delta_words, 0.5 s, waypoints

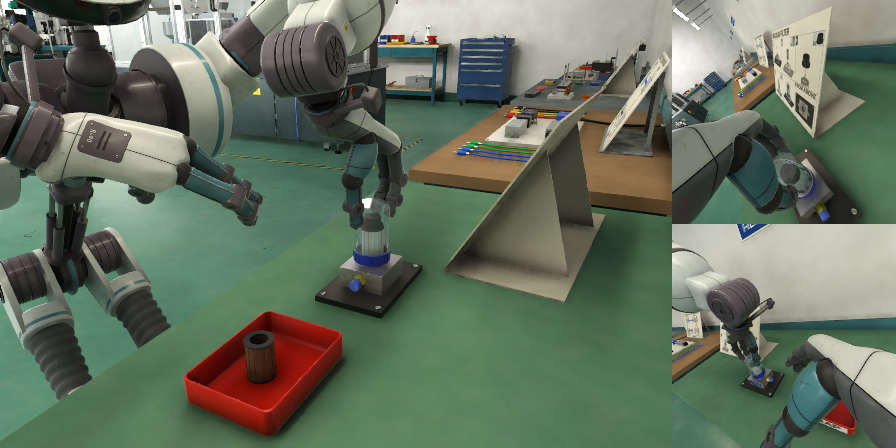R -173 191 573, 21 69 69, 96 0 -29, 119, tips 22 -14 152, 30 130 154, 6 130 154. L 49 265 722, -1 100 1, -62 0 -78, 47, tips 21 -22 153, 34 -91 155, 9 -89 154. Camera 393, -1 37 93, 100 2 0

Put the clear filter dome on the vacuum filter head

R right 0t500501500i500500500m500499500 L right 1 near 3 tipaway 0 close 15t503486498i499506499m499505499
